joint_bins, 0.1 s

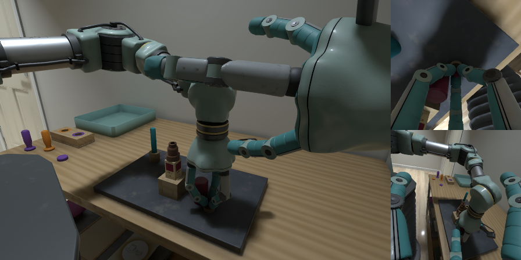R joints 39 26 3 123 -95 100 -127, 381 -102 313, -5 100 -7, 97 4 -25, 142, tips 0 -82 147, 71 41 147, -71 41 147. L joints 95 15 -104 97 -114 92 -39, 476 17 43, 0 0 -100, -6 -100 0, 4, tips 0 11 145, 8 -4 145, -9 -5 145. Torso joints 293. Camera 211 -262 350, 58 73 -36, 78 -62 1

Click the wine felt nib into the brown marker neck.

128 128 128 128 128 128 128 255 128 128 128 128 128 128 128 128 128 131 128 129 128 130 130 127 60 128 128 128 128 128 128 128 128 128 128
